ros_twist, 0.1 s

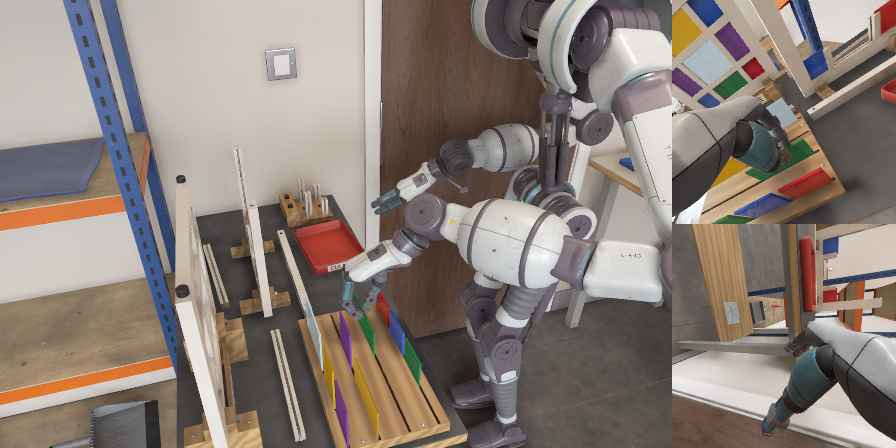R 299 -269 -20, 37 -63 -69, 86 52 -1, 119, tips 21 -14 152, 30 130 154, 6 130 154. L 505 303 58, 10 1 -100, -99 -14 -10, 0, tips 22 -52 153, 30 -70 152, 5 -70 156. Base. Camera 643 1110 774, -9 -85 -53, -99 13 -4

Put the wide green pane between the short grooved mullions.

right_twist: {linear: {x: 0.000, y: 0.000, z: 0.000}, angular: {x: 0.00, y: 0.00, z: 0.00}}
right_gripper: {position: 0.119}
right_thumb: {thumb_x: 0.000, thumb_y: 0.000, thumb_z: 0.000}
right_index: {index_x: 0.000, index_y: 0.000, index_z: 0.000}
right_middle: {middle_x: 0.000, middle_y: 0.000, middle_z: 0.000}
left_twist: {linear: {x: 0.010, y: -0.018, z: 0.116}, angular: {x: 0.00, y: 0.00, z: 0.00}}
left_gripper: {position: 0.000}
left_thumb: {thumb_x: 0.000, thumb_y: 0.000, thumb_z: 0.000}
left_index: {index_x: 0.000, index_y: 0.000, index_z: 0.000}
left_middle: {middle_x: 0.005, middle_y: 0.010, middle_z: -0.005}
cmd_vel: {linear: {x: 0.000, y: 0.000}, angular: {z: 0.00}}
